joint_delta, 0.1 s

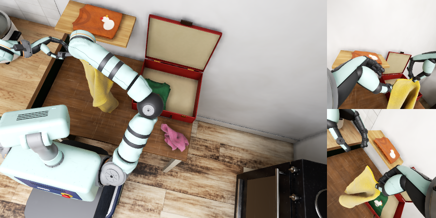R joints 141 49 -79 85 149 -115 97, 439 -17 1271, -20 -4 -98, 96 17 -20, 0, tips 16 39 102, 17 47 105, 4 45 104. L joints 90 85 -36 120 117 -57 109, 449 105 1281, 0 -89 -46, -100 0 0, 35, tips 13 -15 105, 17 -64 105, 3 -63 106. Torso joints 210. Base. Camera -6 -322 2036, 40 -2 -92, 23 -97 12

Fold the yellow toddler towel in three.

R500500500499501499500500t501522487i500480490m501493497 L500500500500500500500501t500500500i500500500m500500500 B500500500
